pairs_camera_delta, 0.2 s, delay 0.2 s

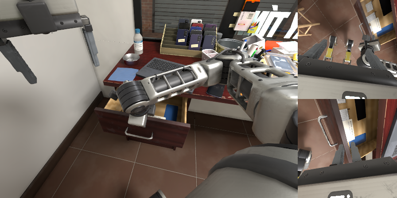R -15 56 499, 11 29 95, 19 -94 27, 20. L -172 -65 269, 0 72 69, 85 -37 38, 110. Camera 580, 0 -72 -69

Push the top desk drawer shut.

R: position x=-13 y=+60 z=+29 rotation rx=+10.4 ry=+1.6 rz=-1.6 | L: position x=+0 y=+0 z=+0
